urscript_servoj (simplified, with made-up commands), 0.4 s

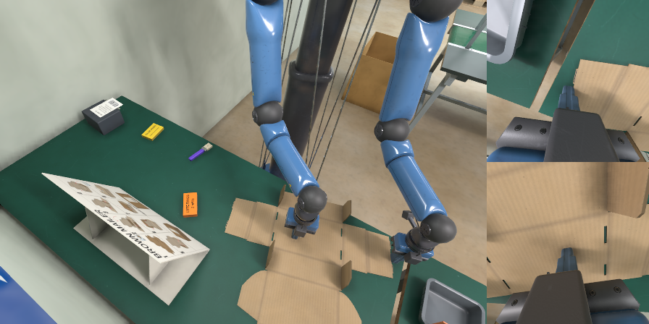R joints -27 14 75 0 -89 35, 472 -18 15, 0 0 -100, -15 -99 0, 0. L joints 12 14 74 0 -89 -20, 510 308 13, 0 1 -100, -15 -99 -1, 0. Torso joints 759. Base. Camera 859 -194 841, -63 -3 -78, -11 99 5
right: servoj([-0.4656, 0.2435, 1.3092, -0.0001, -1.5522, 0.6139])
right: rq_move(255)
left: servoj([0.2065, 0.2483, 1.2968, -0.0068, -1.5447, -0.3550])
left: rq_move(255)
set_torso([0.759])
set_base([0.000, 0.000, 0.0000])

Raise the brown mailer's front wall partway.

right: servoj([-0.4629, 0.2442, 1.2784, 0.0041, -1.5250, 0.6102])
right: rq_move(254)
left: servoj([0.1939, 0.2404, 1.3619, -0.0001, -1.6065, -0.3439])
left: rq_move(254)
set_torso([0.758])
set_base([0.000, 0.000, -0.0005])
